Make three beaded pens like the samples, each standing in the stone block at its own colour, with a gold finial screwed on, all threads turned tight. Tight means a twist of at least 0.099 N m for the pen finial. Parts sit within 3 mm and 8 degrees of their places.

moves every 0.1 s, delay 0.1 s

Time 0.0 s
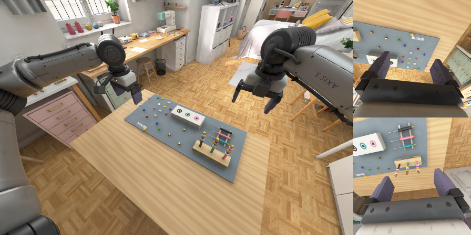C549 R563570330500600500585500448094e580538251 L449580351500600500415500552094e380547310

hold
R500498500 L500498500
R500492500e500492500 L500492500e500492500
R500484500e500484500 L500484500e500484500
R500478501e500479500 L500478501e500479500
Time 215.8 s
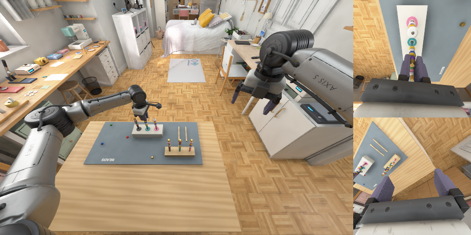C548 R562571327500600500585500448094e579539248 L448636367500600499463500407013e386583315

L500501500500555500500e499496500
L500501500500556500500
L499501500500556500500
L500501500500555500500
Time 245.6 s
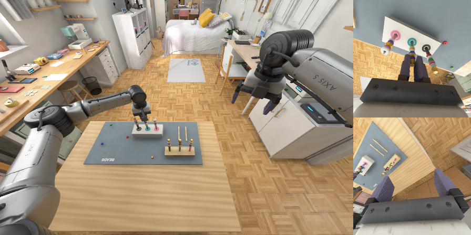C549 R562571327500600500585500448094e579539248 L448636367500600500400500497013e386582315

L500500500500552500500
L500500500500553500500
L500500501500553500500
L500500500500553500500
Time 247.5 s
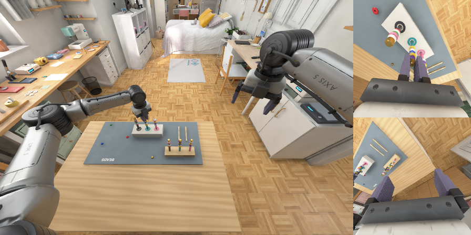C549 R564575328500600500585500447094e581543250 L451640369501600500575500566013e387585318

L500500500500520500500
L500500500500523500500
L500500500501523500500
L500500500501523500500
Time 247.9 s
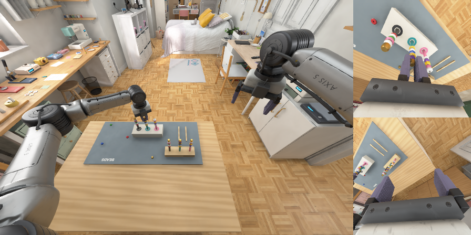C549 R564575328500600500585500447094e581543250 L451640369500600500592500539013e387585318

L500500500500522500500
L500500500500522500500
L500500500500521500500
L500500500500513500500
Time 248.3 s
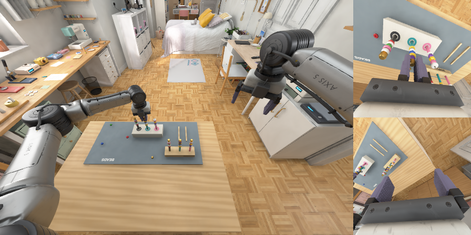C549 R564575328500600500585500447094e581543250 L451640369500600500600500507013e387585318

L500500500500505500500
hold
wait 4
L500500500500500500515
hold
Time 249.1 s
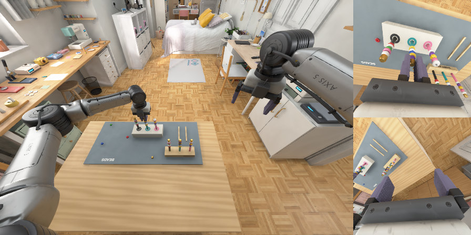C549 R564575328500600500585500447094e581543250 L451640369500600500600500503013e387585318

hold
hold
hold
hold
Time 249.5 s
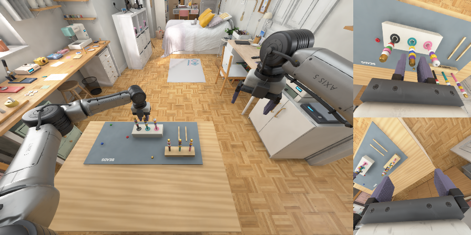C549 R564575328500600500585500447094e581543250 L451640369500600500600500503028e387585318

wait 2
L500490500500496500500e500493501
L501481497500492500500
L503477489500488500500
L506481480500486500500
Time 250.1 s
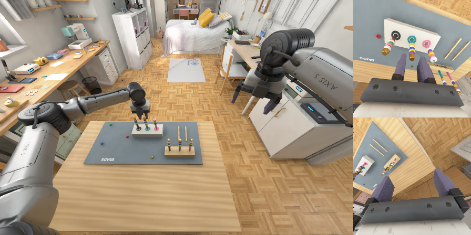C549 R564575328500600500585500447094e580543250 L451633367500600500599500514028e386582317

L508496470500484500500
L509513463499483500500
L510524461499482500500
L510529463500481500500
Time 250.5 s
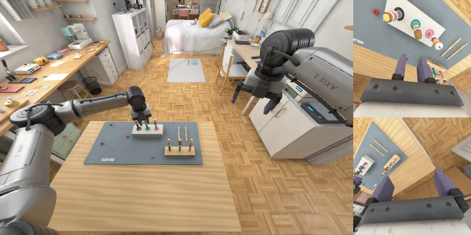C549 R564575328500600500585500447094e580543250 L455636352500600500593500538028e382583315

L510533466500480500500
L509534467499480500500
L509535468499481500500
L508536470500481500500
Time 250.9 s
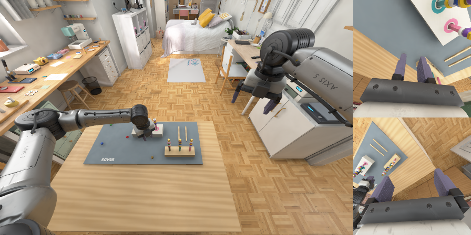C549 R564575328500600500585500447094e580543250 L459651338500600500577500563028e383588314

L508537471500481500500e507513502
L508536472500481500500
L506531477500483500500
L504525483500487500500
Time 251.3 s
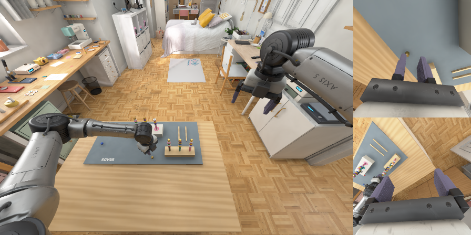C549 R564575328500600500585500447094e580543250 L462667326500600500557500582028e385595315

L502515491500492500500
L501507497
hold
hold
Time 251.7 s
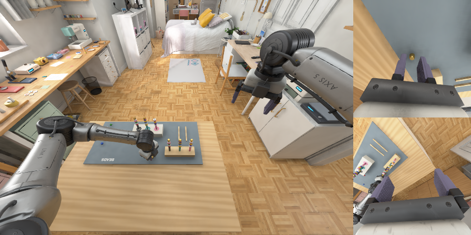C549 R564575328500600500585500447094e580543250 L463671323500600500551500586028e387597315

hold
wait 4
L500506500
L500511500
L500513500
